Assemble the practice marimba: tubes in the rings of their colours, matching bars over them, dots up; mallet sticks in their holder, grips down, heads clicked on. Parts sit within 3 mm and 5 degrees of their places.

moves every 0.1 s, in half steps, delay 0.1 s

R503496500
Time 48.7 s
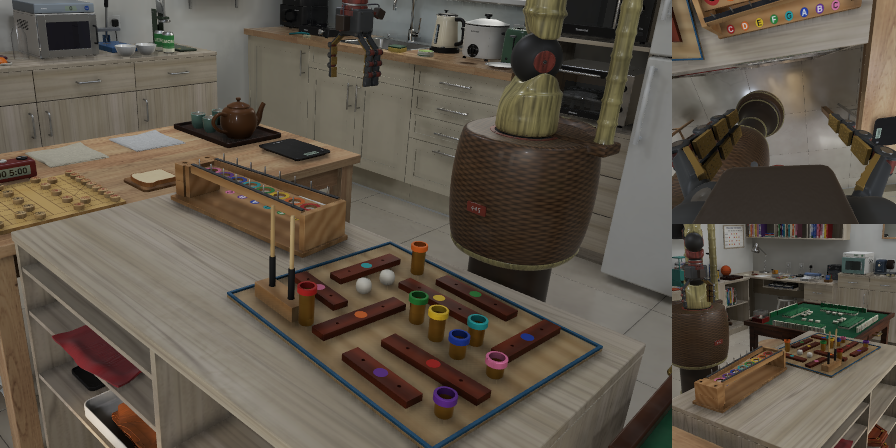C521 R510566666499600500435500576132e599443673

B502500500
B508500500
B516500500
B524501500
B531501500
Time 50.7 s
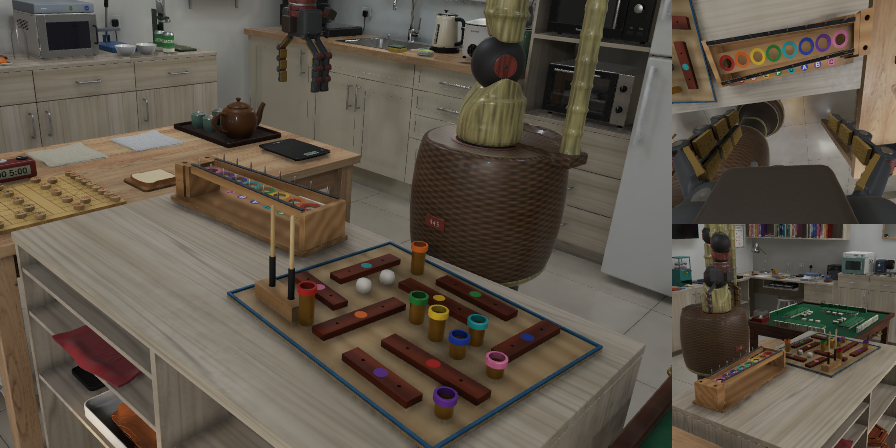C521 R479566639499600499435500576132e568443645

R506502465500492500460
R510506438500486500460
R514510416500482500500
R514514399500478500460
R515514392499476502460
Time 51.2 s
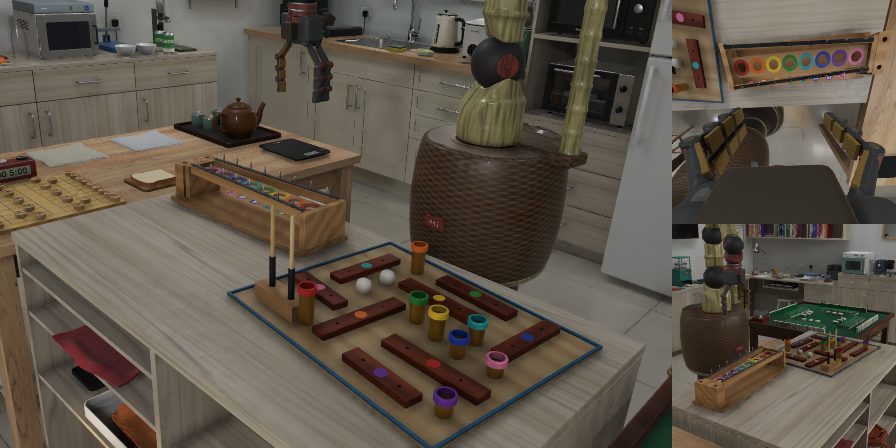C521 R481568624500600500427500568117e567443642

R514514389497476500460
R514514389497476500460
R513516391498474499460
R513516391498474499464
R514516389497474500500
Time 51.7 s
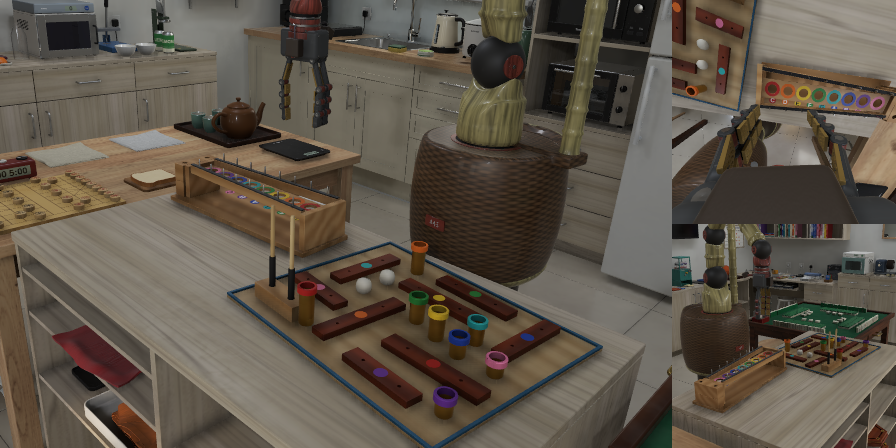C521 R484573594500600501413500549071e563446632

R514514389497476500500
R514514389497476500500
R511514389497474500500
R511516389497474500500
R513514391497476500500
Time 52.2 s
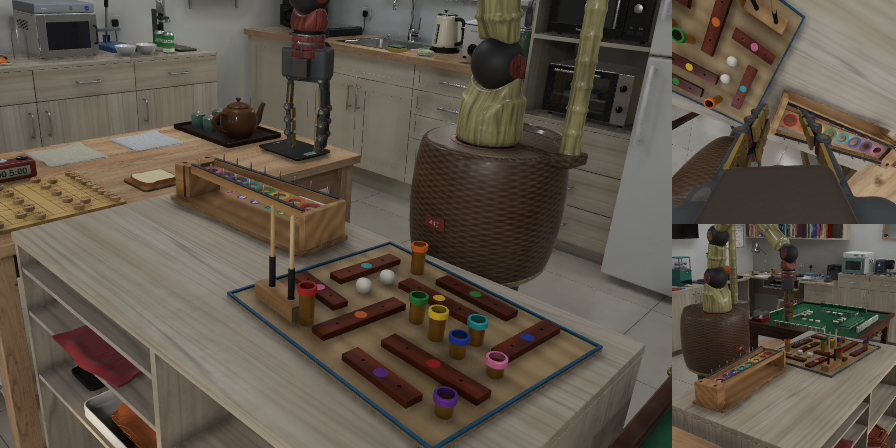C521 R488578564500600501404500528049e558451619

R512514392498476499500
R512514392498474499500
R510518391497474500500
R512520392497476500500
R512522395497476500500
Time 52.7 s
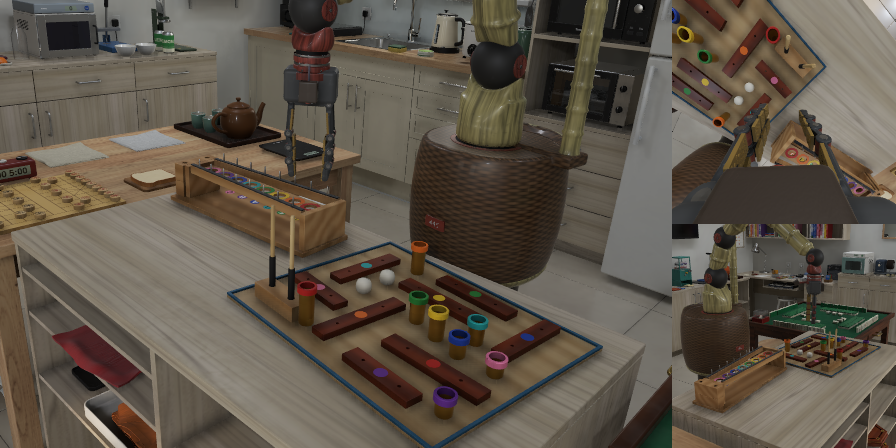C521 R491583534500600501400500506049e553459602

R511528397497476500500
R509540400497476500500
R510550405497478500500
R507564419497482500500
R509582440498484499500
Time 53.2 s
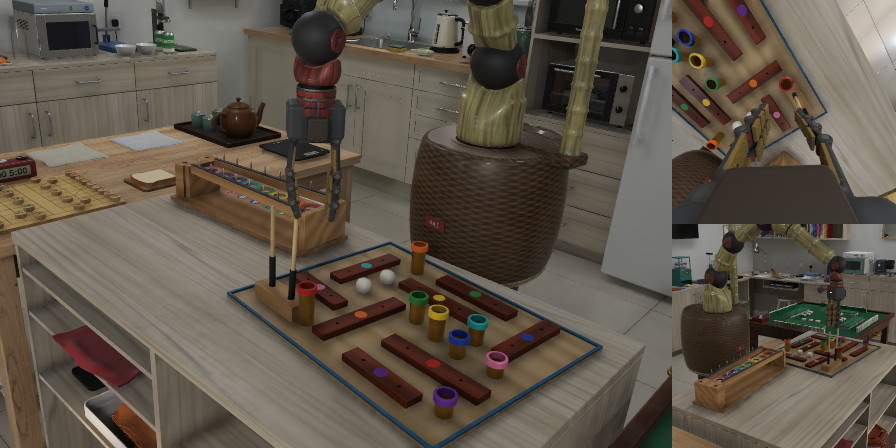C521 R493592506499600500401499485049e549472583

R509596460500488497500
R500566476498494499500
R501544496
R499526504
R500512507497500500500
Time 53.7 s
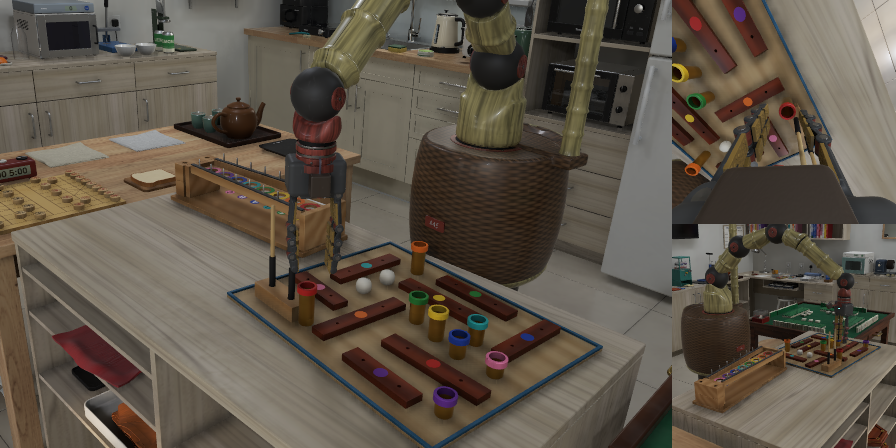C521 R495611498500600501402500478049e545486573

hold
hold
hold
hold
hold
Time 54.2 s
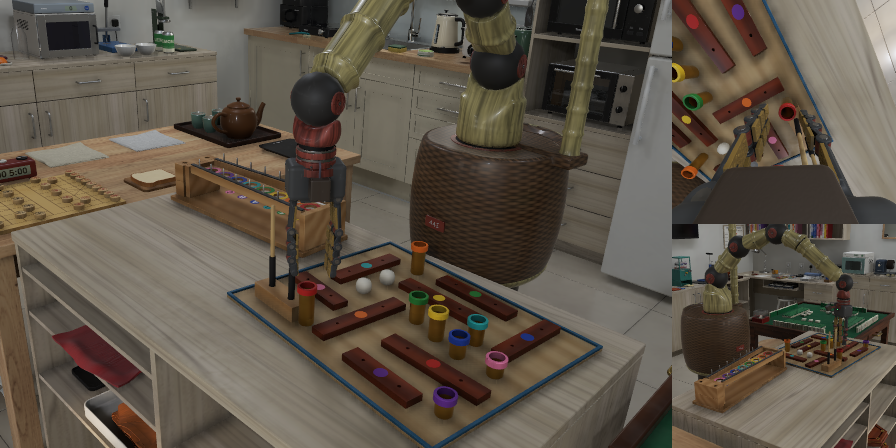C521 R495613498500600500403500478049e545487572

hold
hold
R502492504
R501492506
hold
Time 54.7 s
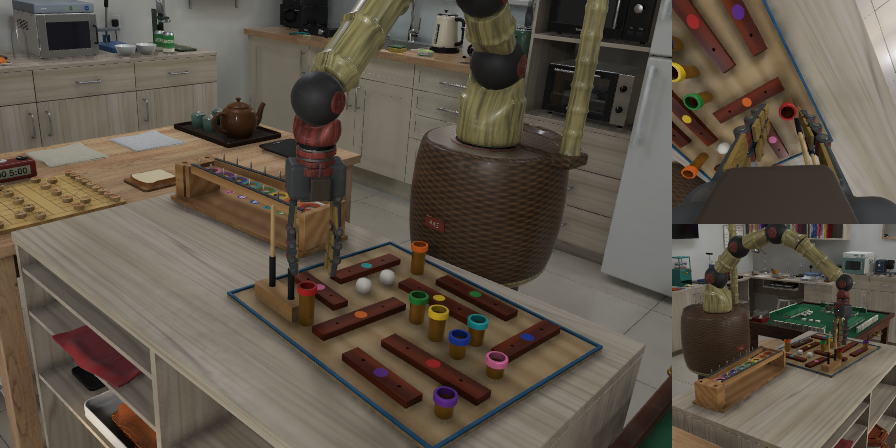C521 R495612498500600500402500478049e545487573

hold
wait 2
R492502504
R484510508
R487526508
R495534506
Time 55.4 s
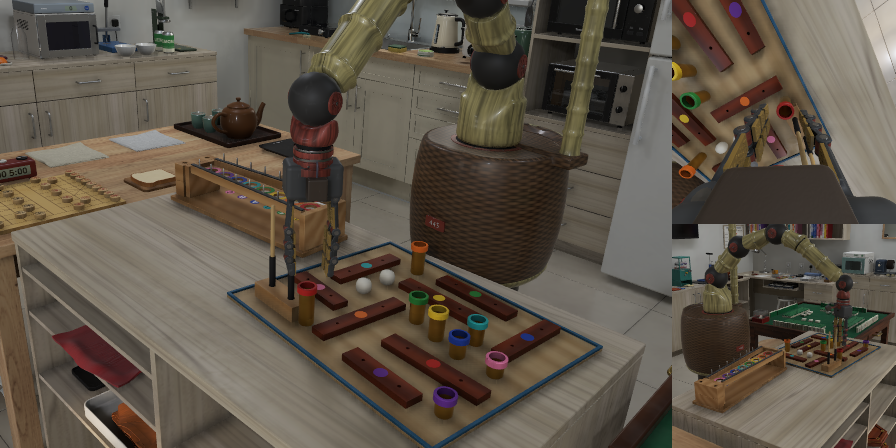C521 R493613499500600500402500478049e544488573

R499532504
R499518502
R500508503
hold
hold
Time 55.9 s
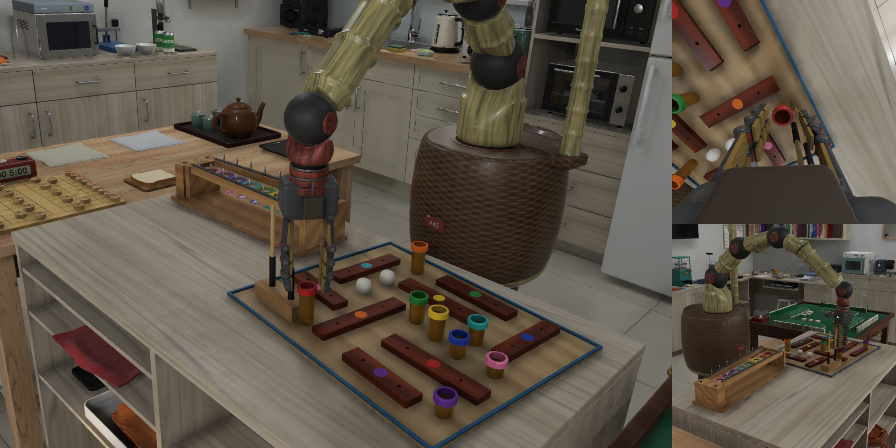C521 R493621499500600500402500478049e542492571

R500496503500500500460
R500496503500500500460
R500496503500500500460
hold
R500496503500500500460
R500496503500500500464
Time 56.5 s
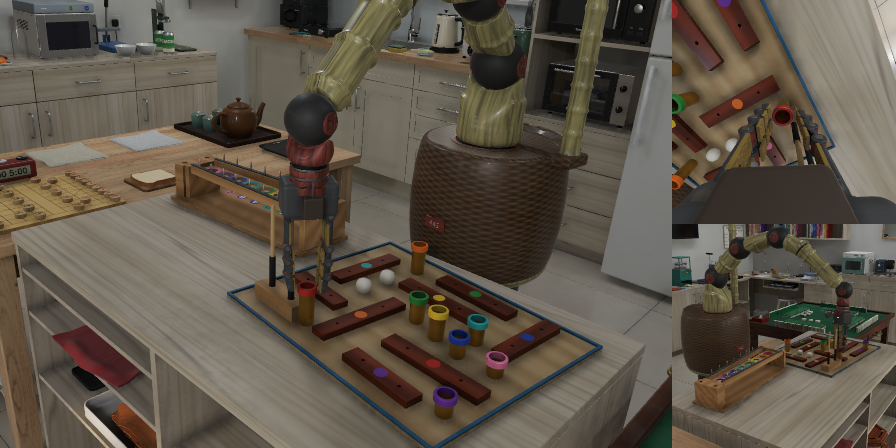C521 R493621499500600500402500478036e542492571

hold
hold
R500494503
R500480503
R502460504
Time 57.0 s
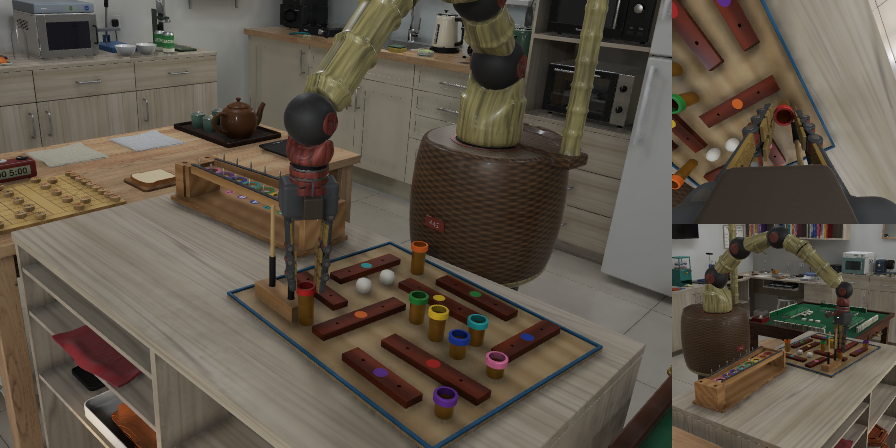C521 R493621499500600501402500478033e542492571

R501434506
R501416506
R499400509500502500500
R501394513500504500500
R500388520500504500500
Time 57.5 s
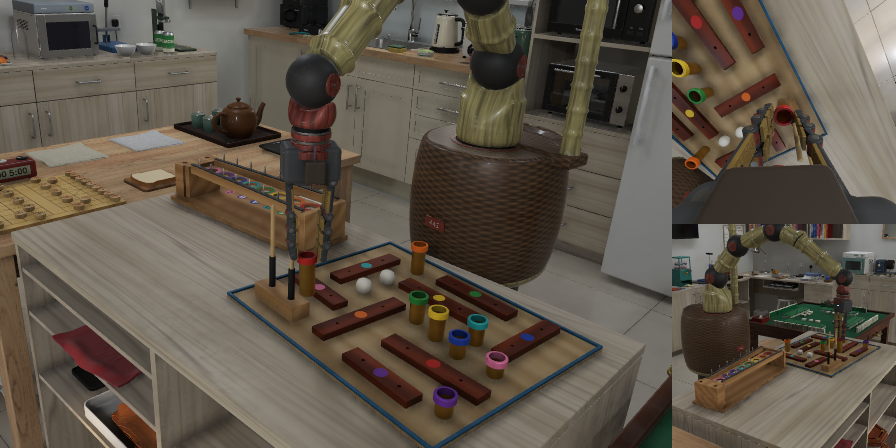C521 R493603500500600500402500478033e545482576

R501388526500506500500
R506392536501510498500
R510398547501514498500
R518410563501518498500
R528424577501522498500
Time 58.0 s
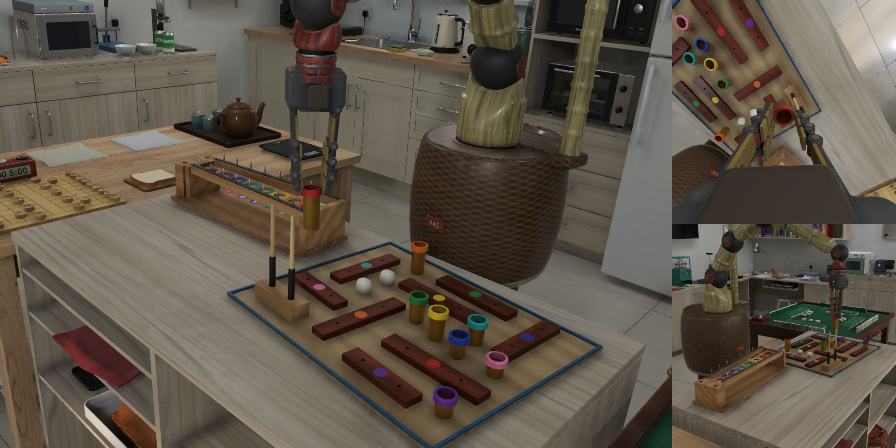C521 R494576508500600500401500486033e552467587

R538450590503526500500
R544472596503528500500
R543498601501528498500
R535514602501530498500
R519528606501530498500
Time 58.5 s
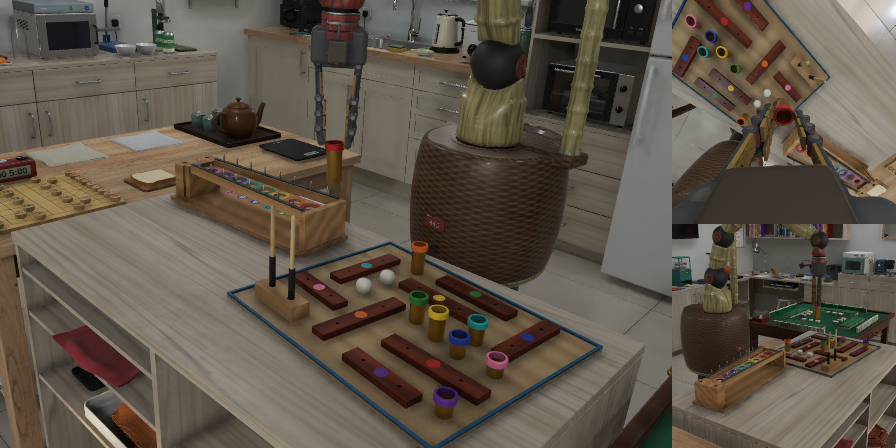C521 R503565530500600499400500509033e563452606

R504532607503530500500
R486534604503530500500
R471534600502530501500
R459532597500528500500
R455534596500528500500
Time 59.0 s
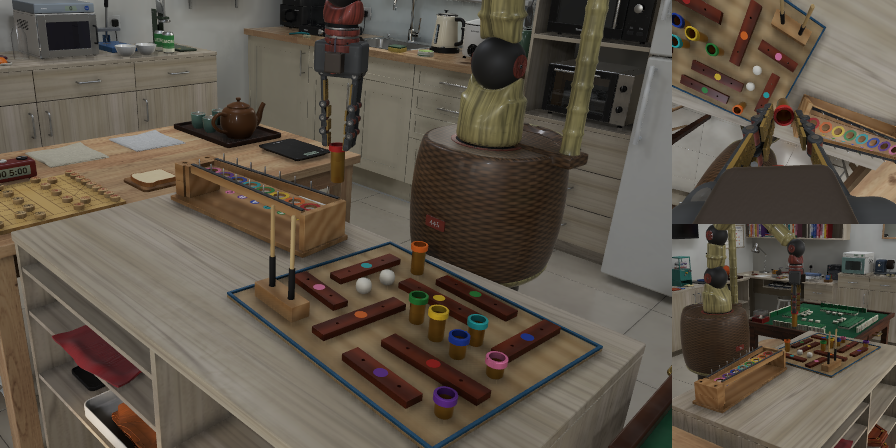C521 R502574558500600500407500536033e566448618

R454536593502526501500
R460540592502526501500
R470544585502524501500
R479544573502520501500
R489542552503514502500
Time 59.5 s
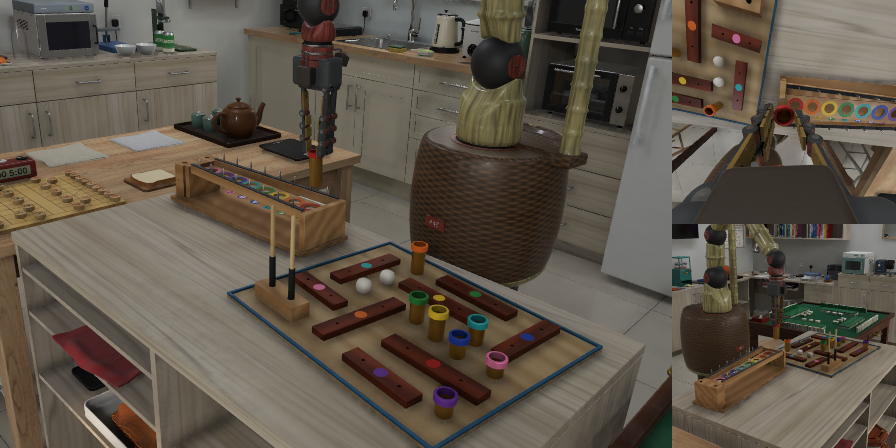C521 R491585581501600499418501558033e560450625

R499538529502508501500
R502528511502504501500
R502518504
hold
R502500501
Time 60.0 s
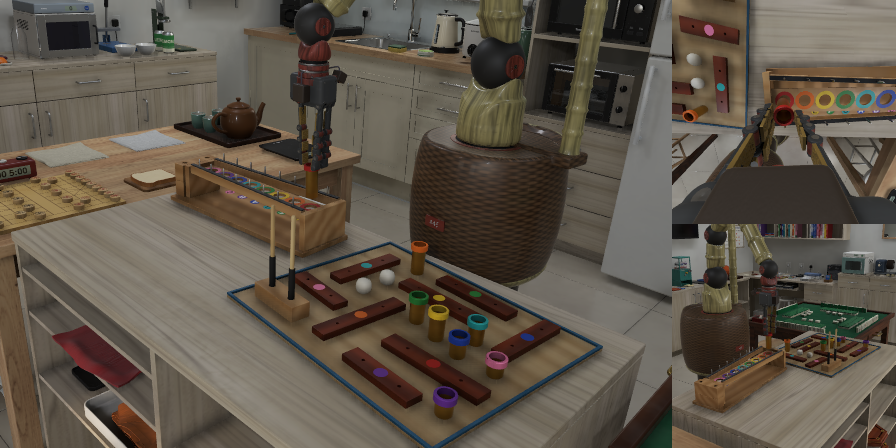C521 R489594589500600501423500564033e555452625

hold
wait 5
R502496501
R503498500
hold
hold
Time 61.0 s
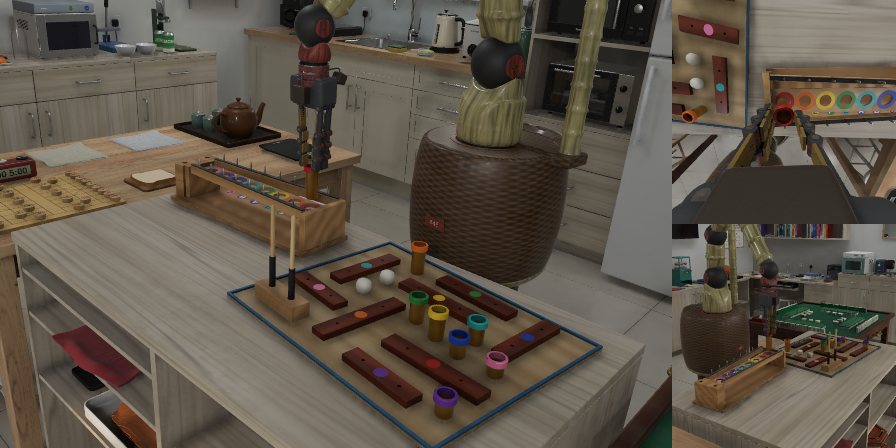C521 R490595589500600501423500564033e555453625

hold
R502506504500500503500
R501516506499500504500
R501522506
R500520503
R502518501502500501500
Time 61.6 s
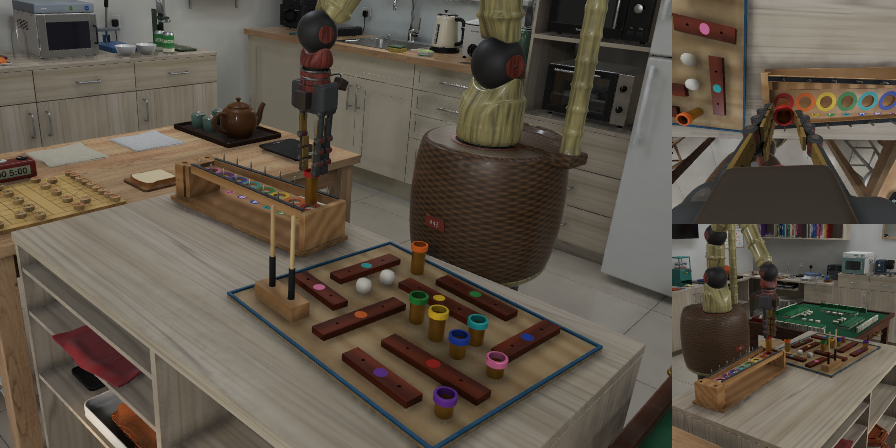C521 R490598589498600501423498564033e554454624

R502518501
R502526501
R503538502
R502544501
R502546501
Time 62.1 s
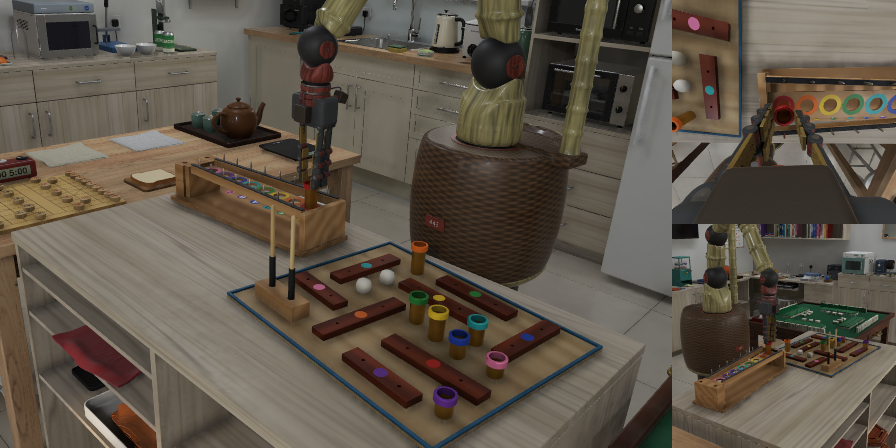C521 R490606589498600502423497564033e550457621

R502538501
R502530501
R502518501
R502512501
hold
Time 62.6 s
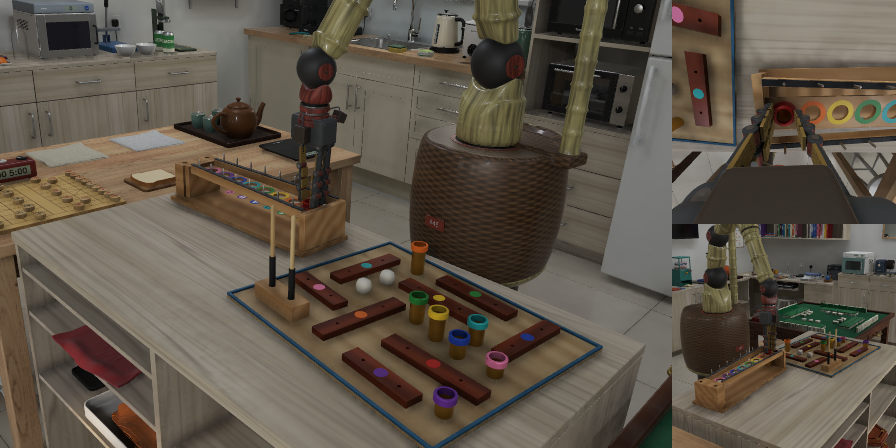C521 R489616589498600502423497564033e544462618

hold
R500500500500500500510
R500500500500500500506
hold
hold
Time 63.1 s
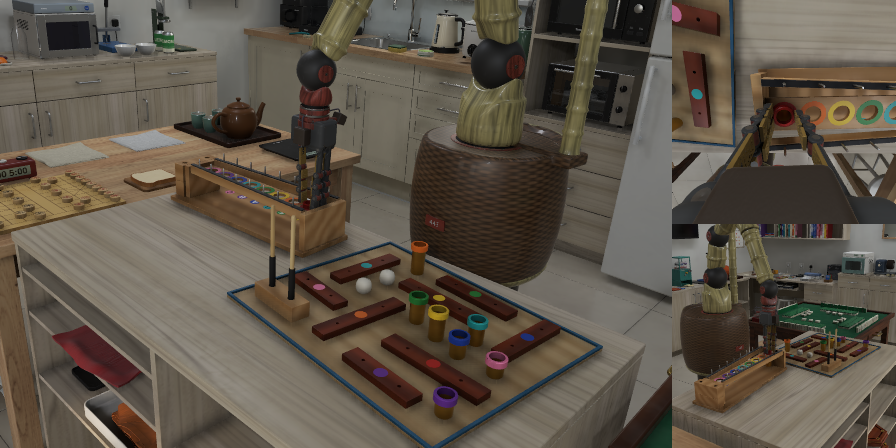C521 R489617589498600502423497564037e544462618

R502494501
R504482501
R506470499
R519460491
R539460481498500499500
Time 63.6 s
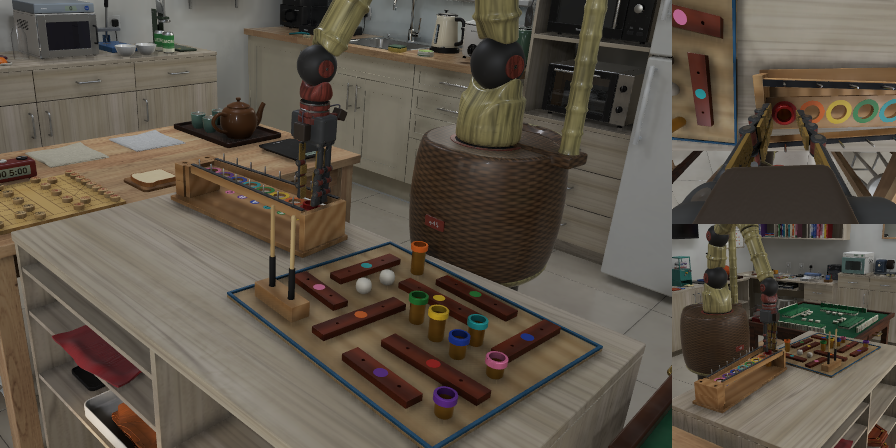C521 R490613589498600501423497564039e546461619

R560464465
R577474455498500499510
R583484451
R581490453
R571494460500500497500
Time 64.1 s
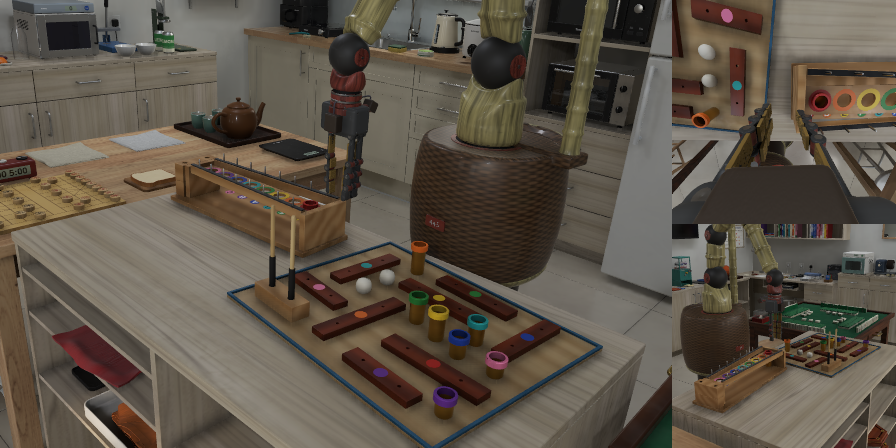C521 R508606578498600501423498564039e558455618

R561496468
R557498470
R559498466
R569500459
R580504455e521498471
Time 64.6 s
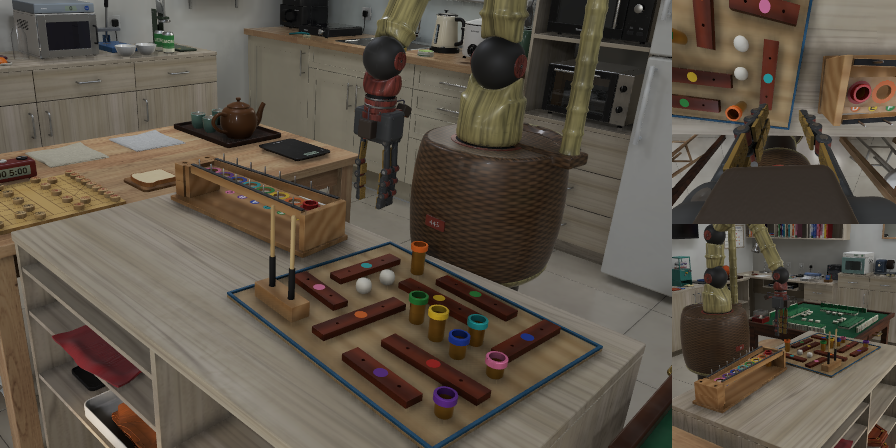C521 R524606568498600501423498564049e566453615

R583508454
R576512457
R561522468498500496500
R544528477
R523526489
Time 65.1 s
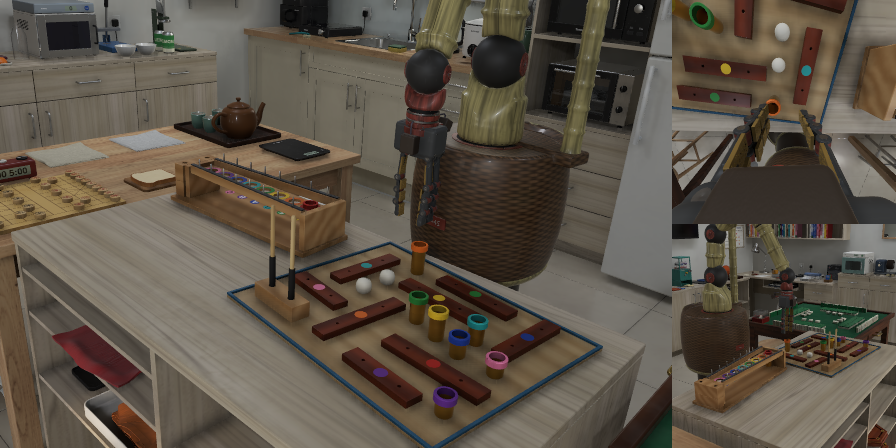C521 R544610557499600501423499564049e573454608

R508520496
R502510501
hold
hold
hold
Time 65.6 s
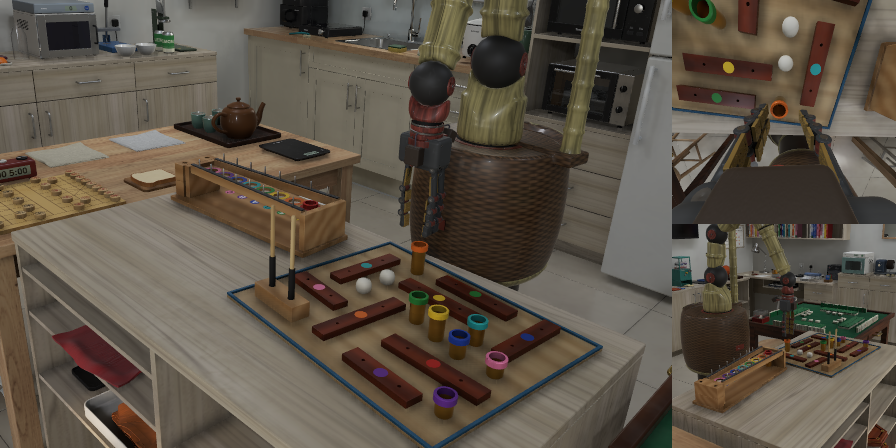C521 R546615556500600500423500564049e572456604

hold
R507506500
R512514497
R510526497
R504532501
R500528503
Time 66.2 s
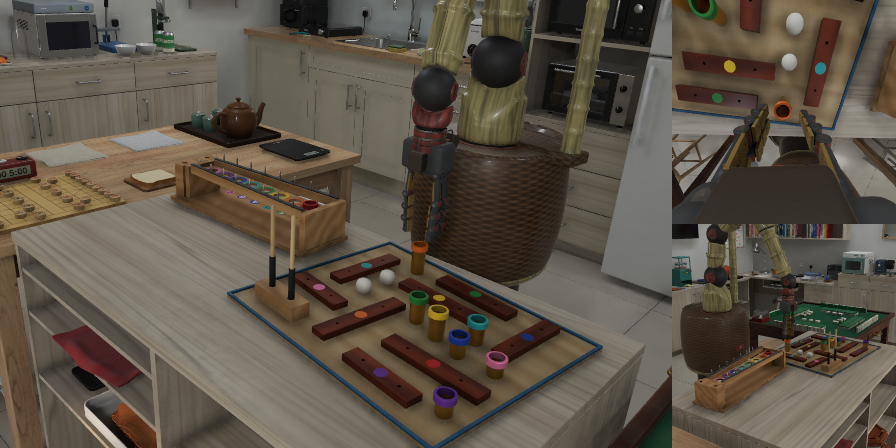C521 R547618555500600500423500564049e572458601

R499518502
R499508504
hold
hold
R500496503499500502460
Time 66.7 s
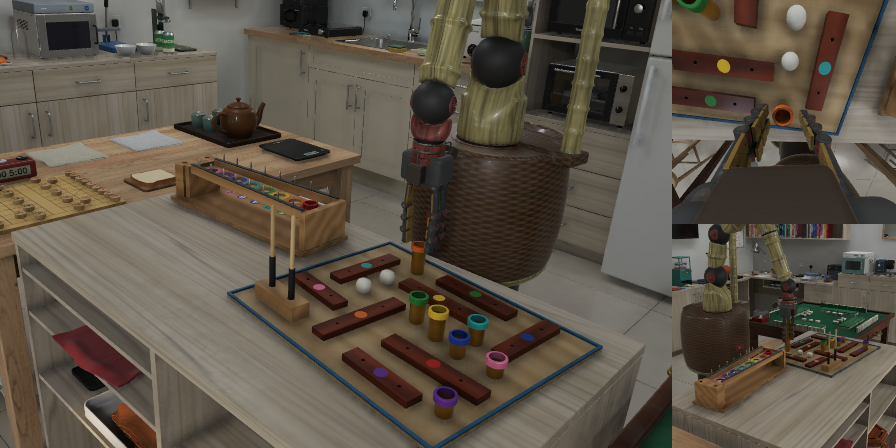C521 R547623555500600500423500564049e570461598

R502496501499500502460
R500498503500500500460
hold
R500496503500500500460
R500496503500500500464
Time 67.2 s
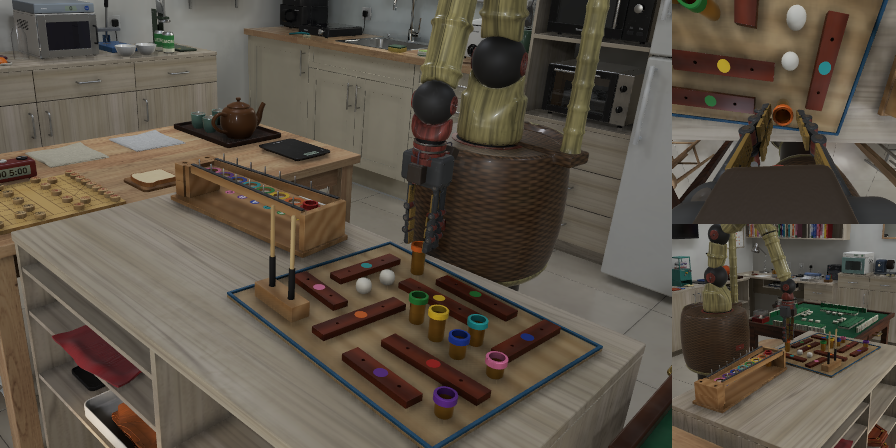C521 R547623555500600500423500564036e570461598

hold
hold
R500494503
R500482503
R498466503
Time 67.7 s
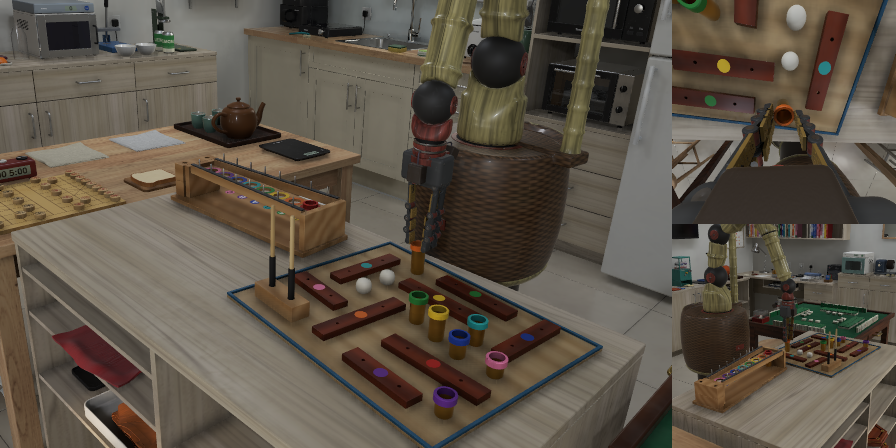C521 R547623555500600500423500564033e570461598

R489442509
R474426518
R452424532
R435434544
R421444551
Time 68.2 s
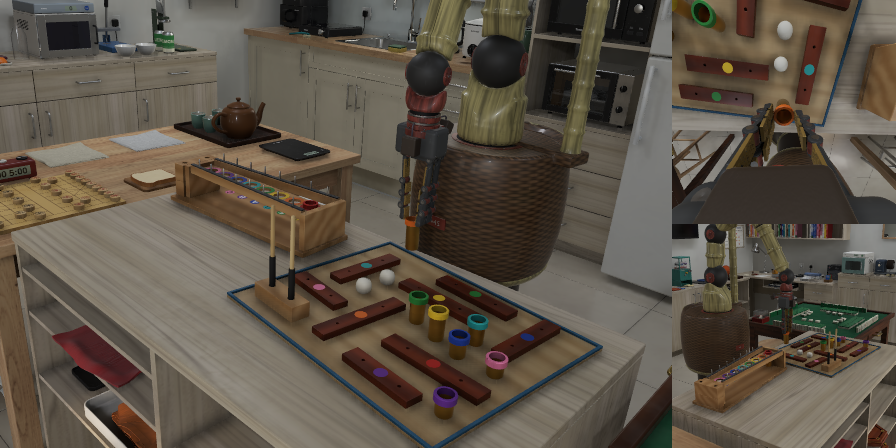C521 R542609559500600500423500564033e573453609

R416454555
R414464556
R413472558
R411476561
R411478561
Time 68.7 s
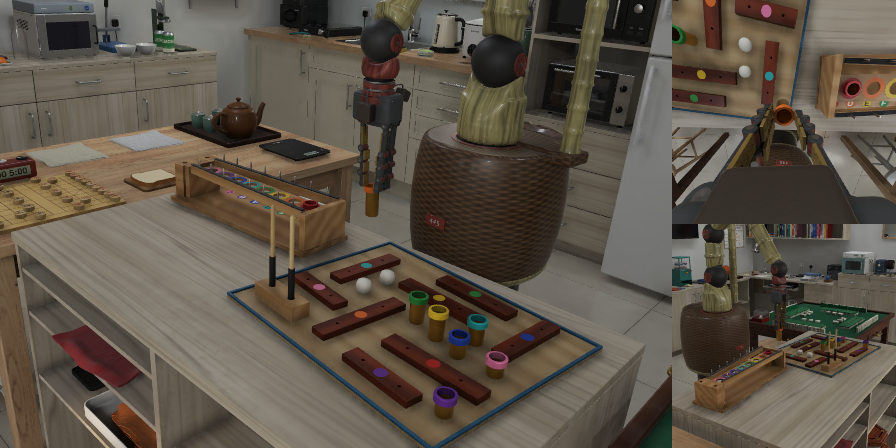C521 R520598572500600500423501564033e568449620

R411480561
R409484560
R409488560
R410492558
R420498555
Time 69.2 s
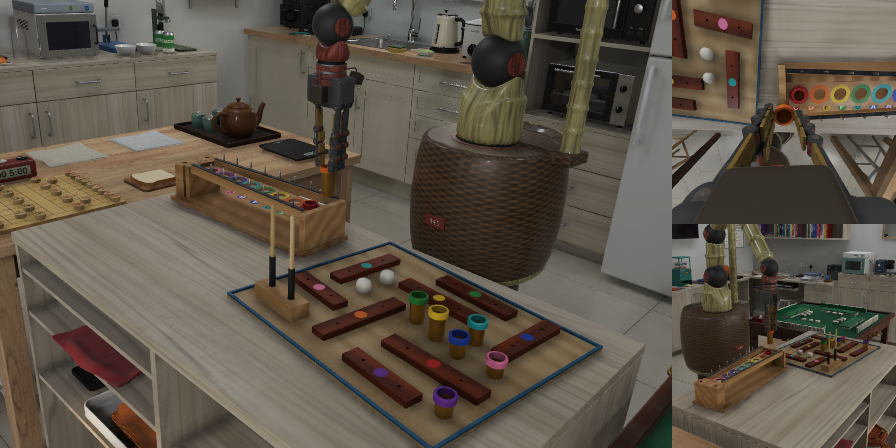C521 R496593588500600500423500564033e559450625

R430506548
R451518533
R473528520
R489526509
R499516502499500502500
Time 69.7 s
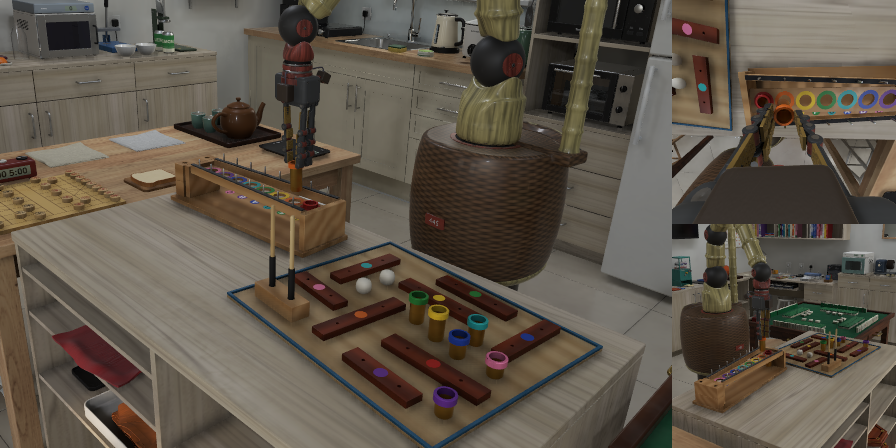C521 R480597598500600500423500564033e549454627

R503506500
hold
hold
hold
hold
hold
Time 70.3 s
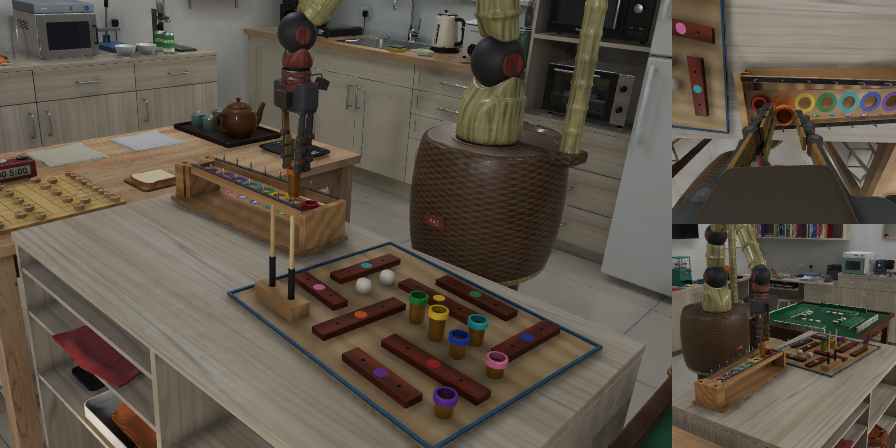C521 R479600598499600500423500564033e547455627

hold
R504502501502500504500
R506508499504500505500
R506514499
R503516500
R502520501
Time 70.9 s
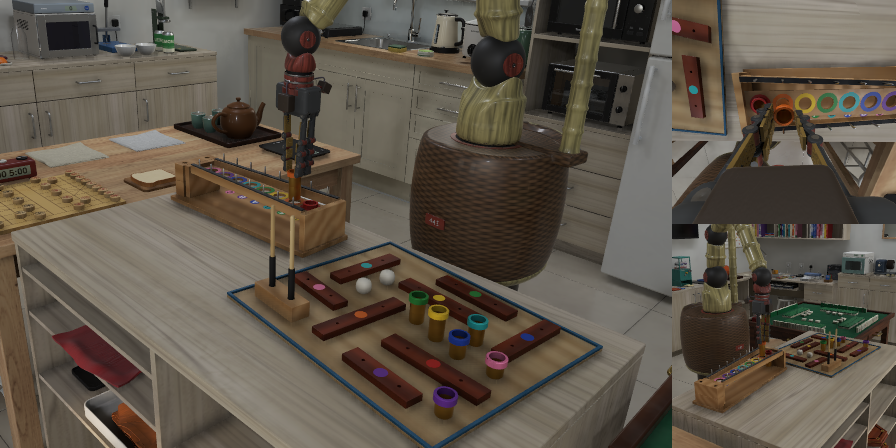C521 R480602598497600501423497564033e547456626

R503524502
R502534501
R502542501
R502542501
R500534500
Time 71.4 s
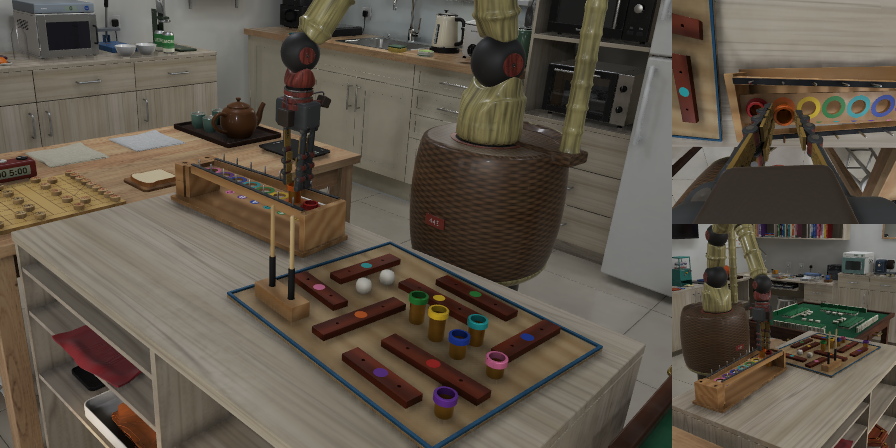C521 R480611598498600502423497564033e542460624

R502522501
R502512501
R502504501
hold
hold
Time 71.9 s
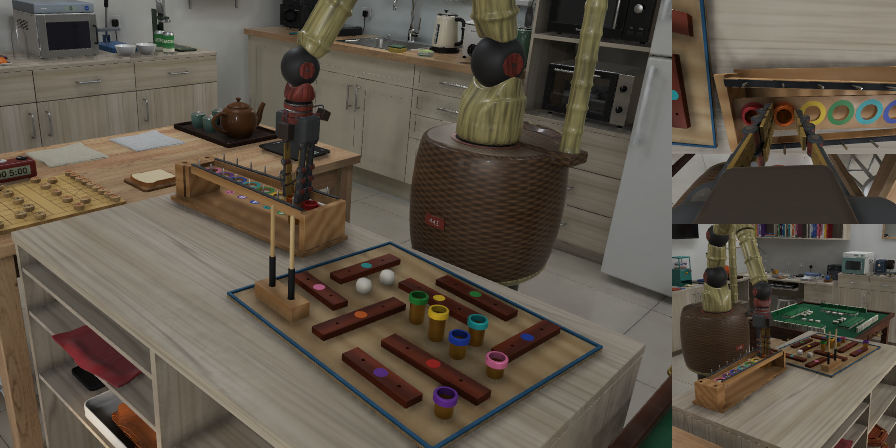C521 R480616598497600501423497564033e539463622

R502500501500500500510
R502500501500500500506
hold
hold
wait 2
R502488501
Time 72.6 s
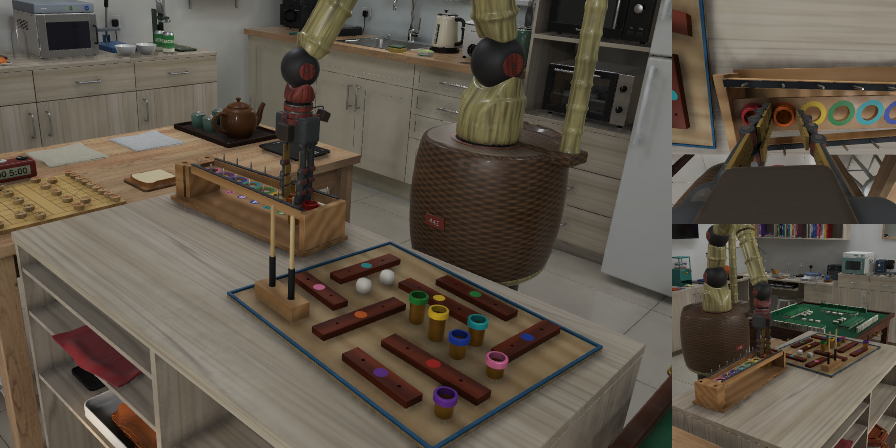C521 R480617598497600501423497564039e539464622

R504476501
R510464490
R522458469
R537460445500500500510
R550468425
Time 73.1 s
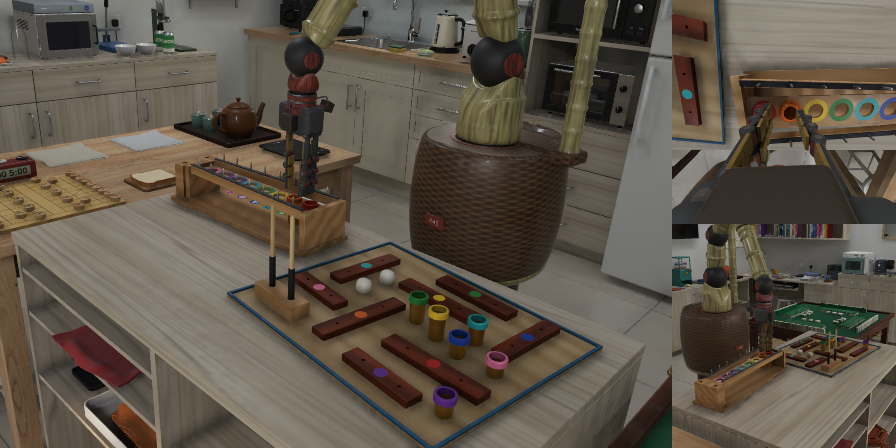C521 R483610593497600501423497564039e543460622

R560478415
R560484410
R562488409
R560492408
R559494409
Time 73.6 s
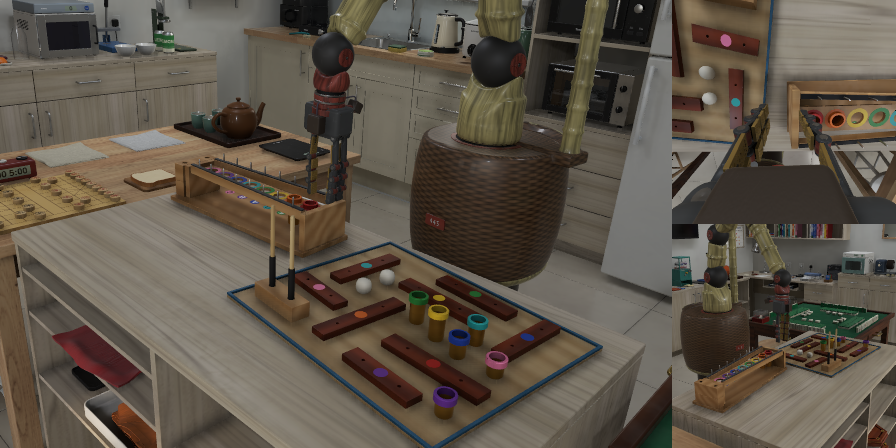C521 R498605570496600502423496564049e553457614

R560494410498500496500
R560494410
R560496410
R560496410
R560496410
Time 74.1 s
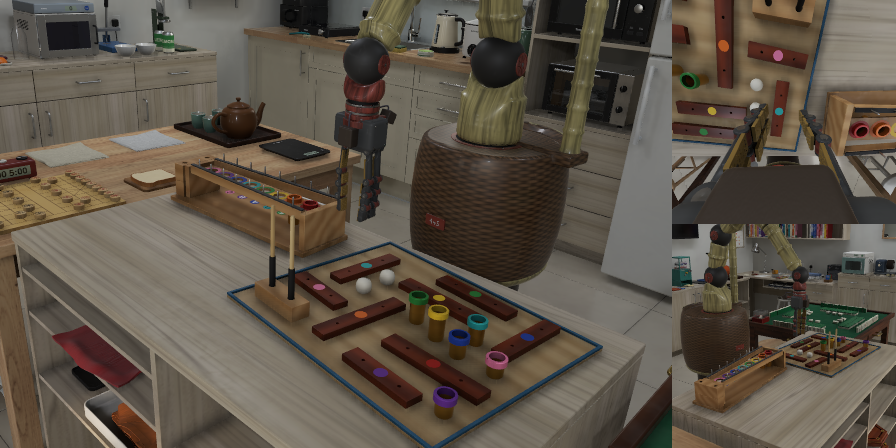C521 R515605546498600502423497564049e559459602

R559494409
R560496410497500498500
R560496410
R560498410
R559500409
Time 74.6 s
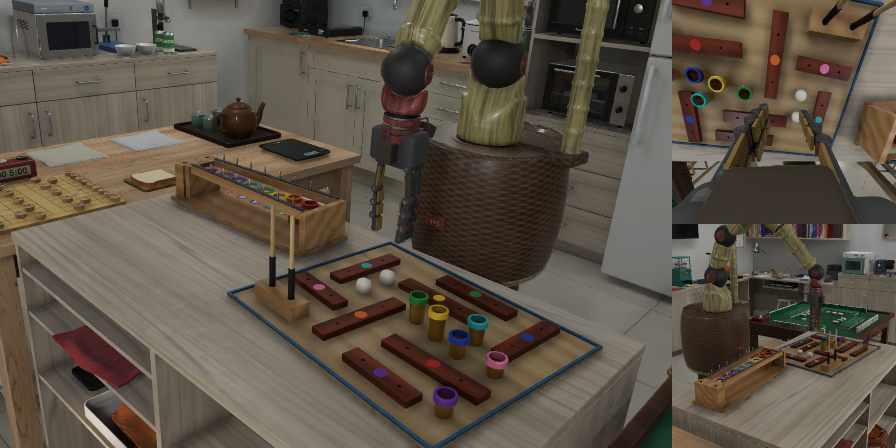C521 R531604521498600501423498564049e566463590

R559504412
R557512415497500498500
R553522420
R546532434
R533540455
